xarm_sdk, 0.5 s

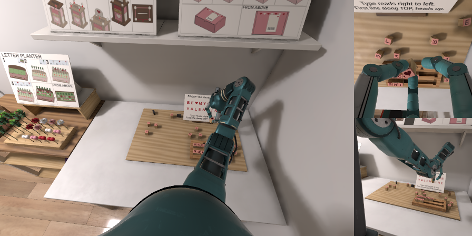R 598 -152 164, -3 3 -100, -50 -87 -1, 25, tips 0 -18 152, 22 13 153, -17 10 153. Base. Camera 107 7 725, 64 6 -76, 9 -100 0
arm.set_servo_cartesian([598.0, -152.3, 164.3, -179.3, 2.2, -29.7])
arm.set_gripper_position(145)
arm.move_thumb(0.0, -17.5, 152.1)
arm.move_index(22.1, 12.8, 152.6)
arm.move_middle(-16.9, 9.8, 153.1)
base.move(0.0, 0.0, 0.0)

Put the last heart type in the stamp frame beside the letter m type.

arm.set_servo_cartesian([494.9, -200.4, 101.2, -184.4, 10.1, -60.4])
arm.set_gripper_position(60)
arm.move_thumb(0.0, -12.6, 149.9)
arm.move_index(22.3, 12.7, 152.5)
arm.move_middle(-11.2, 6.4, 150.6)
